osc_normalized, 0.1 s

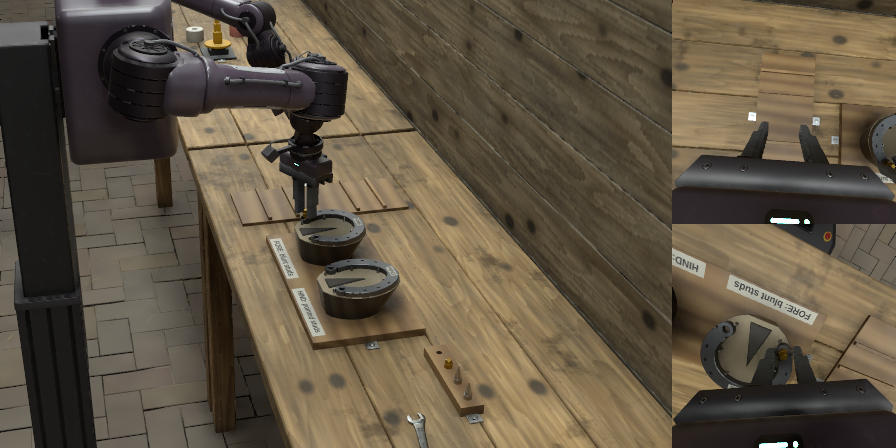R 403 121 98, 0 -1 -100, -48 88 -1, 26. L 459 348 169, 43 -1 -90, 0 -100 1, 44. Camera -25 -1727 1029, 23 86 -45, 97 -25 2

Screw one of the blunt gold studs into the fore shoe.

[0.002, -0.003, 0.002, 0.000, 0.001, 0.153, 0.53, 0.000, 0.000, 0.000, 0.000, 0.000, 0.000, 0.21]
